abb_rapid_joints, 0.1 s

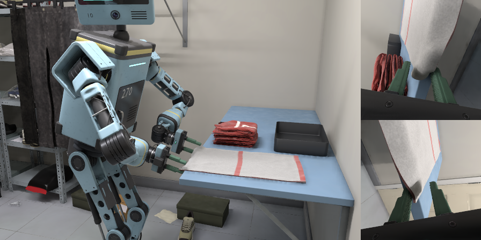R joints 60 30 -115 117 -41 -99 19, 368 -111 832, 96 2 -27, 27 1 96, 32. L joints 57 37 -113 118 -44 -97 21, 367 151 826, 96 2 -27, -27 0 -96, 37. Torso joints 482. Base. Camera 742 -1347 1361, -29 93 -25, 96 29 0
T_ROB_R: MoveAbsJ [59.5,30.5,-115.0,116.9,-41.4,-98.9,19.2], vmax, fine, tool0;
T_ROB_R: g_MoveTo 31.9;
T_ROB_L: MoveAbsJ [57.2,36.5,-113.4,118.2,-44.1,-97.0,20.8], vmax, fine, tool0;
T_ROB_L: g_MoveTo 37.3;
Set_torso [482.1];
Set_base [0.0,0.0,0.0];

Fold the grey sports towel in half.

T_ROB_R: MoveAbsJ [59.7,30.5,-114.9,117.4,-41.5,-99.2,18.8], vmax, fine, tool0;
T_ROB_R: g_MoveTo 32.0;
T_ROB_L: MoveAbsJ [57.9,36.6,-114.4,119.3,-44.2,-98.2,20.7], vmax, fine, tool0;
T_ROB_L: g_MoveTo 35.9;
Set_base [0.0,0.3,0.0];
